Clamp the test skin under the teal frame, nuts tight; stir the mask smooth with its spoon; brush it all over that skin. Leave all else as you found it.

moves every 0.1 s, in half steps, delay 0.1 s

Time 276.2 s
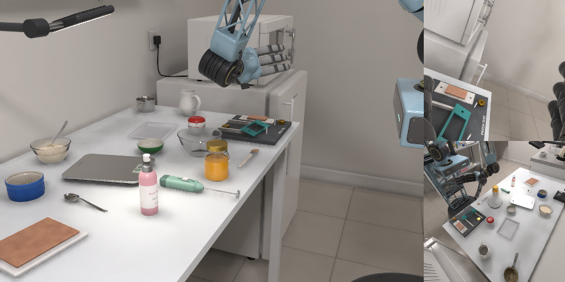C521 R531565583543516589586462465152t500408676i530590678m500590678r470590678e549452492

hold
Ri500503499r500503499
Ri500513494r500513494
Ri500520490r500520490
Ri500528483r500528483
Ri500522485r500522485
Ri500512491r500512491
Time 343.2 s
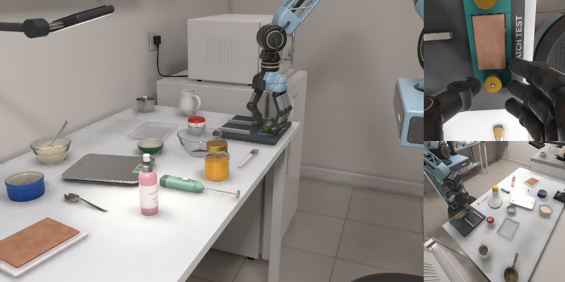C521 R544613594500600500590500456033t500471676i530527678m500527678r470527678e623458595

R501500498500418500500
R500500500500418500500
R500500500499418502500
R500500500499418502500
R502500501500418500500e527536525
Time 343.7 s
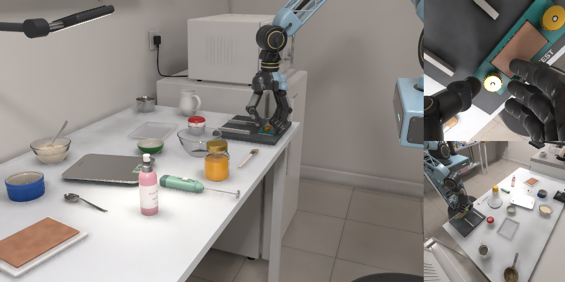C521 R544613594500600500596500530033t500471676i530527678m500527678r470527678e630465602

R500500500500418500500
R499500502500418500500
R498500499500418500500
R500500500500418500500
R500502500498418499500
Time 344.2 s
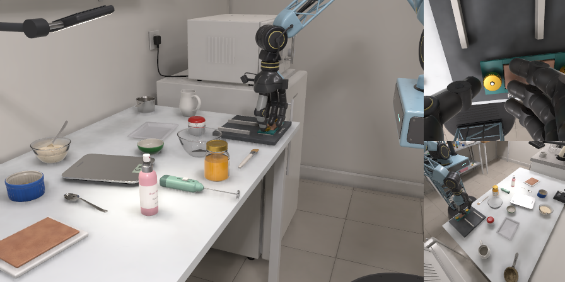C521 R544613594500600500549500587033t500471676i530527678m500527678r470527678e636473608

R500500500500418500500
R498500499500418500500
R500500500500418500500
R498502499500418500500e516532516
R498500499500418500500
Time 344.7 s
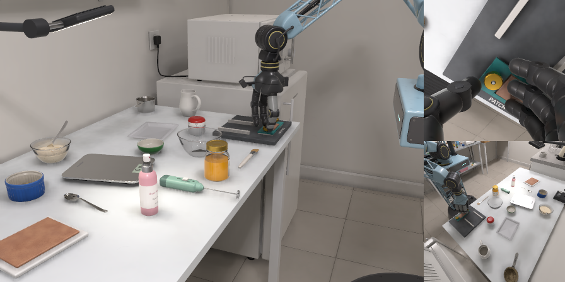C521 R544613594500600500476500597033t500471676i530527678m500527678r470527678e640480611

R500500500498418499500
R500500500498418499500
R500502500500418500500
R498504499499418502500
R498508499499422502500
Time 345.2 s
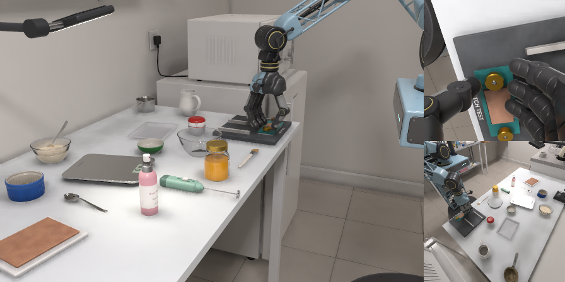C521 R544613594500600500416500554033t500471676i530527678m500527678r470527678e643487615

R500506500500450500500
hold
hold
hold
R500502500t500503500i500498500m500499500r500498500
R498502499500502500500t500506500i500495500m500495500r500495500
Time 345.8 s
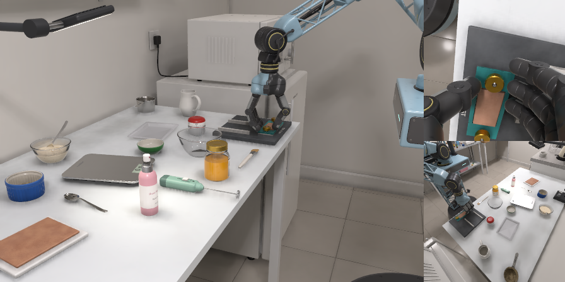C521 R544614594500600500404500527033t500471676i530527678m500527678r470527678e644491616

Ri500495500m500492500
R500500500t500506500i500495500m500496500r500495500
Rt500506500i500495500m500495500r500495500
Rt500503499i500499500m500499500r500499500
R500500500500498500500t500506497i500498499m500496499r500498499
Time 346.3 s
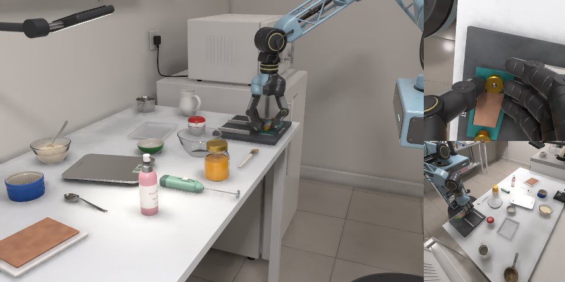C521 R544614594500600500404500528022t500477677i530521678m500522678r470521678e644491616

R500500500500504500500t500510495i500497498m500494497r500497498e499506502
R500500500500532500500t500511495i500496498e498498499
R499500502500564500500m500493498r500497499
R497500501500580500500t500510497i500498500m500492498
R497500501500582500500r500498500e489480491
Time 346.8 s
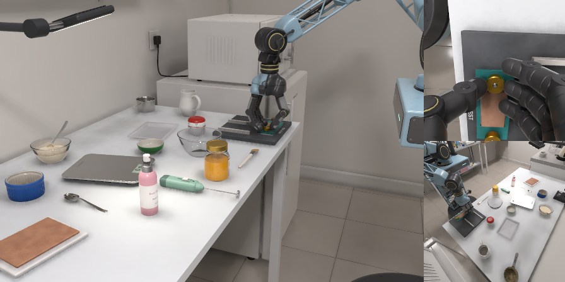C521 R544614594500600500412500548020t500479675i530517676m500522678r470517676e644490616

R499500502502582501500i500499500
R499500502502582501500
R498500503500582500500e489480491
R500500504500582500500t500510497i500498500m500491498r500499500
R500500504500584500500i500499500
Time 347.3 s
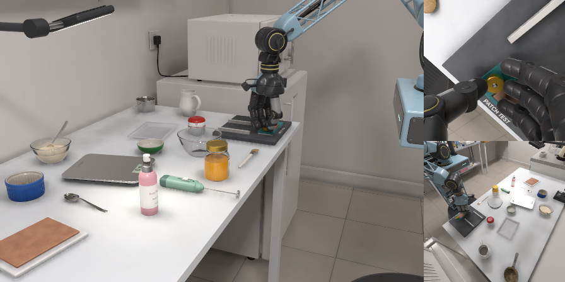C521 R544614594500600500461500592019t500479675i530516676m500522678r470515676e641484613

R499502502501584498500t500506498i500501500m500494498r500502500e485478489
R500502504501582498500t500503499i500504501m500496499r500504501
R500502504502582501500
R501500503502584501500
R501502503501584498500t500505499
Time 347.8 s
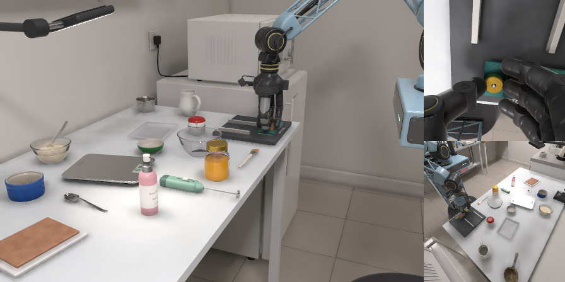C521 R544614594500600499534500594020t500478676i530517677m500521678r470517677e637477610

R501502503501582498500m500497499
R501502503500582500500e484474484
R503502502500582500500
R503502502501582498500
R502502501501582498500e477472480
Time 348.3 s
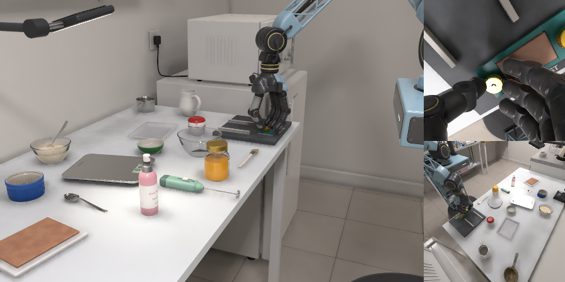C521 R544614594499600499592501539020t500477676i530518677m500520678r470518677e632470605

R503502502501584498500
R503502502501584498500
R502500501501582498500
R502502501500582500500e475476479
R503502502500584500500
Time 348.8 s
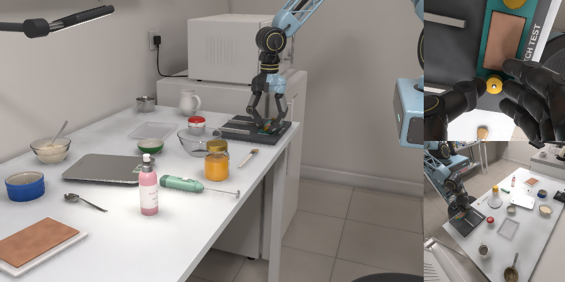C521 R544614594500600500594500466019t500478676i530518677m500521678r470518677e626462599

R503502499501584498500m500496499
R502500501501582498500
R500502500500582500500
R502502501500582500500i500499500
R500502500500582500500
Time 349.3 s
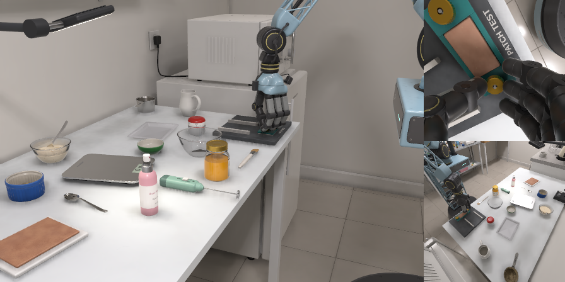C521 R544614594500600500546500411019t500479676i530518677m500521678r470518677e618455592

R500500500500580500500e471482474
R500500500500580500500
R498500499500582500500t500503499m500494498
R497500501500582500500
R497500501500580500500r500499500
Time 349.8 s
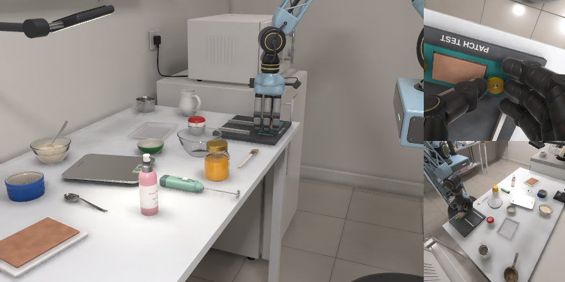C521 R544614594500600500473500404019t500479676i530517677m500522678r470518677e610450584

R499500502500580500500
R499502502500580500500
R499500502500580500500
R498500503500582500500
R499502502500582500500
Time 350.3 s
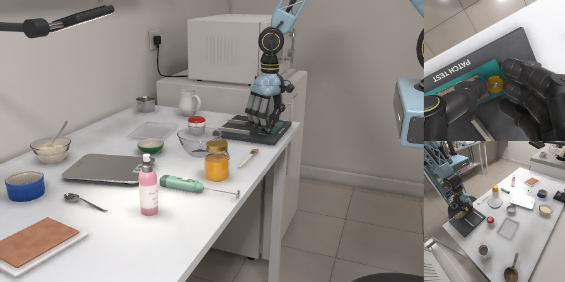C521 R544614594499600500415500447018t500479676i530517677m500521678r470518677e602446576

R500502500500580500500
R500502500500580500500
R500502500498576499500
R498502499500548500500
hold
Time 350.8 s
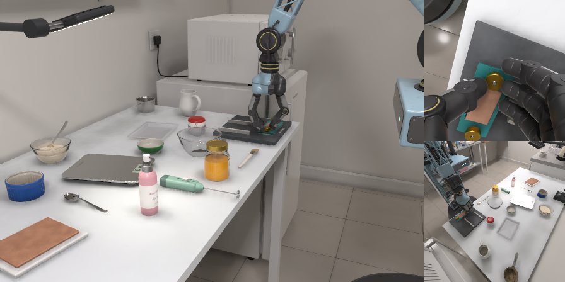C521 R544614594500600500402500518017t500479676i530517677m500519677r470517677e594443569

Rt500504499
Rm500498500
R498502499t500503499
R498500499500500500500t500501500m500499500
R498498499t500499500m500500499
R498496499i500501500m500501500r500501500
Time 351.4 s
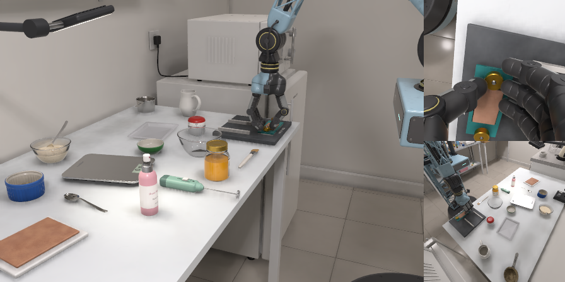C521 R544614594500600500403500526017t500479676i530517677m500519677r470517677e593443567

R498494499500492500500t500499500i500502500m500502500r500502500
R500496500500464500500t500499500
R501498498500436500500t500496500i500505500m500504500r500504500e531506527
R503498499498422499500t500493500i500507501m500507501r500507501
R500498500498418499500t500494500i500507501r500507501
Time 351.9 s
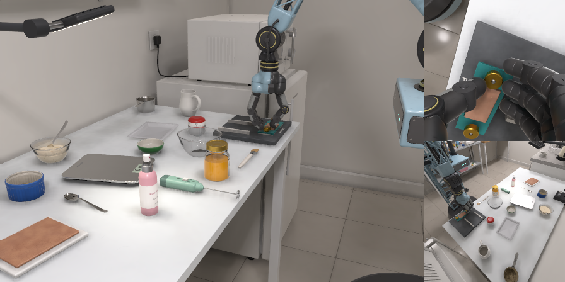C521 R544613594500600500400500510020t500477676i530519677m500520677r470519677e596443569

R498500499500418500500
R501502498500420500500
R503500499500420500500
R502500501500420500500i500501500r500501500
R501502498500420500500
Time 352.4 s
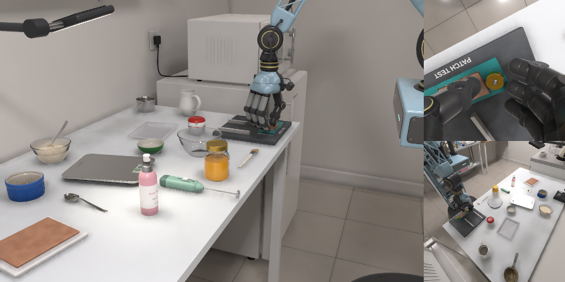C521 R544613594500600500420500440032t500471676i530526678m500526678r470526678e605446577

R499502497500420500500
R501500498500420500500
R502500501500420500500
R502500501500418500500
R500500500498418499500
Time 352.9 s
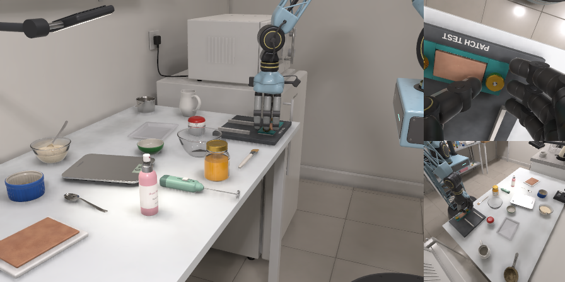C521 R544613594500600501490501401032t500471676i530527678m500527678r470527678e612450585

R501500498498420499500
R500500500499420502500
R501502498499420502500
R502502501500420500500
R500502500500420500500e533530531
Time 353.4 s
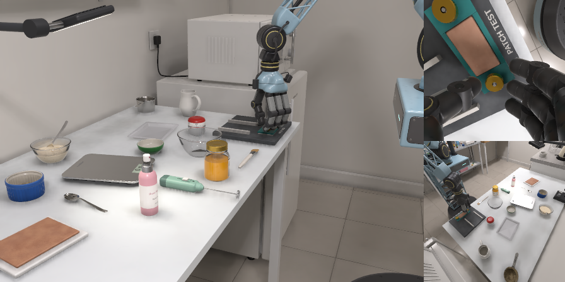C521 R544613594500600500560500420032t500471676i530527678m500527678r470527678e621456593

R500500500500420500500
R503500499500420500500
R500500500500418500500
R500500500500418500500
R500500500499420502500
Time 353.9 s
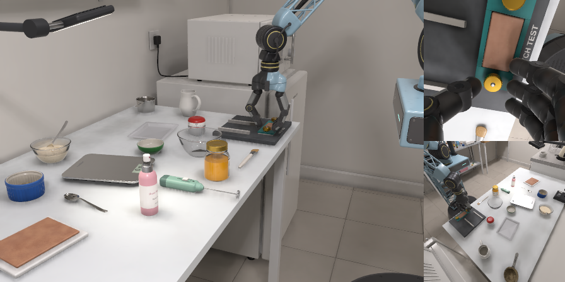C521 R544613594500600500598500482032t500471676i530527678m500527678r470527678e628464600

R500500500499420502500
R500500500500418500500
R500502500500420500500
R500500500500420500500
R500500500500420500500e522534522
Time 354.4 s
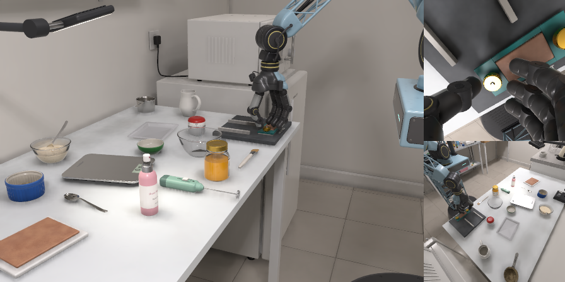C521 R544613594500600500584500554032t500471676i530527678m500527678r470527678e634471606

R500500500500418500500
R498502499500418500500
R500500500500420500500
R500500500500420500500
R500500500498420499500
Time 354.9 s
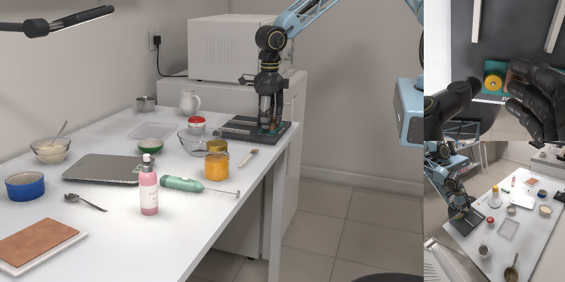C521 R544613594500600501526500597032t500471676i530527678m500527678r470527678e639479611

R498500499498418499500
R497500501500418500500
R500500500500420500500e515530514
R500500500499420502500
R500500500499420502500
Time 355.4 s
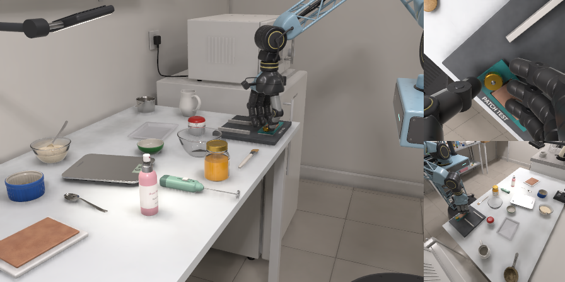C521 R544613594500600500453500588032t500471676i530527678m500527678r470527678e642486614

R499500497500418500500
R499504497500418500500
R500510500500424500500
R500508500500452500500
hold
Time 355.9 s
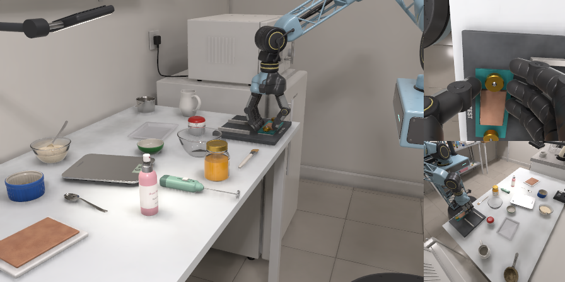C521 R544613594500600500408500540032t500471676i530527678m500527678r470527678e645492616

hold
hold
Rt500502500i500498500m500498500r500498500
R502500501500502500500t500505500i500495500m500495500r500495500
hold
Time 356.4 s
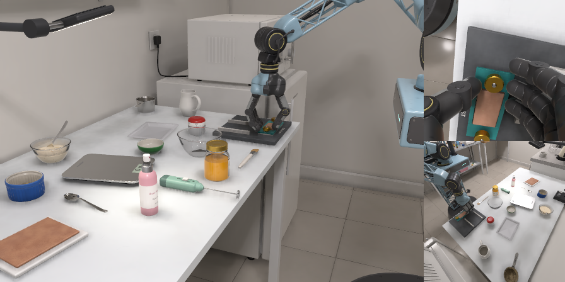C521 R544614594500600500404500527031t500472676i530526678m500526678r470526678e645492617

Rt500505500i500495500m500495500r500495500
Rt500505500i500495500m500495500r500495500
Rt500502500i500499500m500499500r500499500
Rt500503499i500499500m500498499
R500500500500504500500t500507497i500498499m500496498r500498499
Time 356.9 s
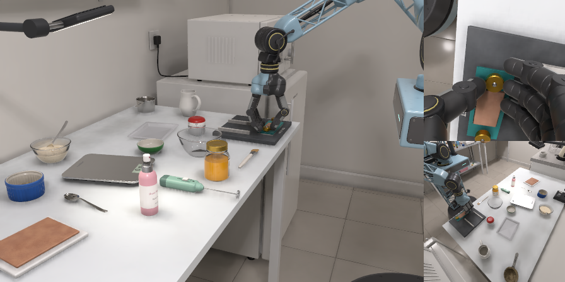C521 R544614594500600500404500528021t500477676i530520678m500522679r470520678e645492617

R500500500500532500500t500511495i500495498m500493497r500495498e498498499
R500500500500562500500t500510496
R500500500500578500500t500507498m500494498
R499502502500582500500t500501500i500501500m500496499r500501500
R499502502500582500500t500500501i500502501r500502501e492482493
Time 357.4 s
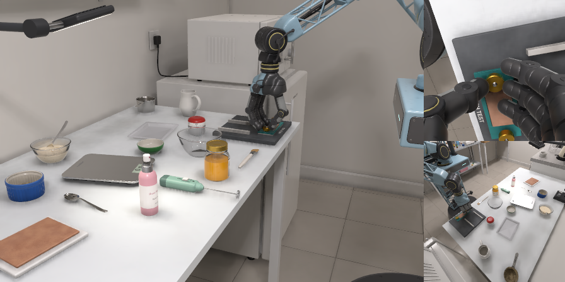C521 R544614594500600500426500567017t500481674i530516676m500521678r470516676e644490616

R499502502500580500500
R499502502501580498500t500502500
R500502500501582498500e487480490
R499502502502582501500m500498500
R499502502502582501500
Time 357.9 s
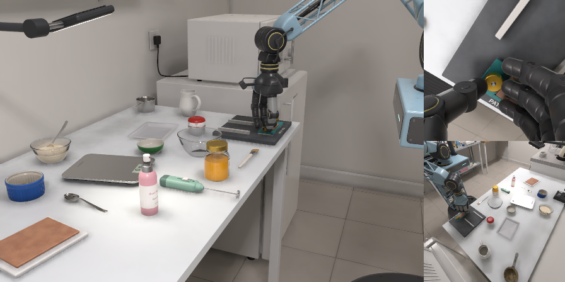C521 R544614594500600500491500600017t500479675i530518677m500519677r470518677e641484613

R499504502500582500500m500499500
R499504502500580500500
R501502503500580500500e485478489
R499502502503582499500
R501504503503582499500
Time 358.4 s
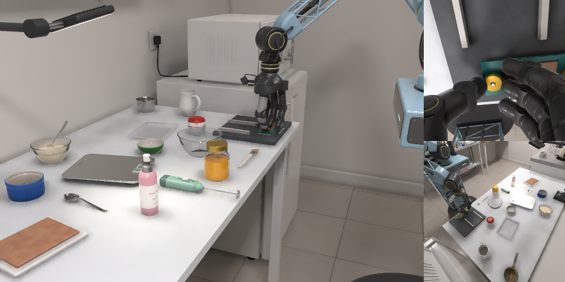C521 R544614594500600499561501580017t500479676i530518677m500519678r470518677e638477610

R501504503501582498500e483478485
R501502503500582500500
R501502503500580500500
R502502501501580498500
R502504501501582498500
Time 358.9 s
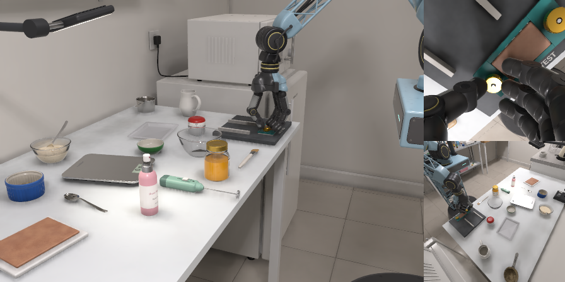C521 R544614594500600500598500517017t500479675i530518677m500519678r470518677e633470605

R502502501501582498500e476474481
R502502501500580500500t500503499
R502502501500580500500t500504499m500498500
R503502499501582498500
R501502498501582498500t500503499
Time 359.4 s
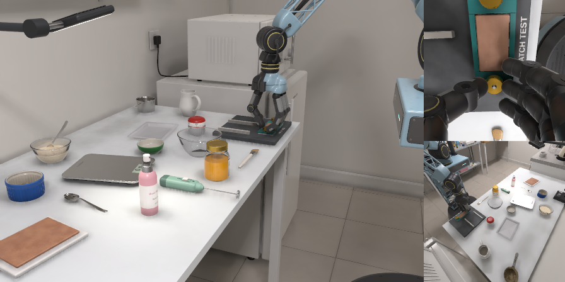C521 R544614594500600500584500446017t500480675i530518677m500520678r470518677e627463600

R500502500500582500500m500497499
R500502500500580500500
R498502499500580500500i500499500m500496499r500499500e472480477
R498502499500580500500
R498502499500582500500
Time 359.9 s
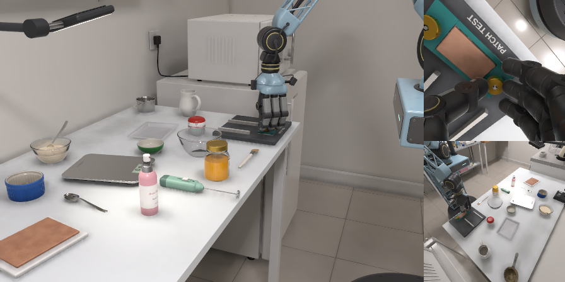C521 R545614594500600500525500403016t500481675i530517677m500520678r470518677e619456592

R497502501500582500500
R497502501500580500500
R496500502500580500500t500501500
R496502502500582500500
R496502502501582498500
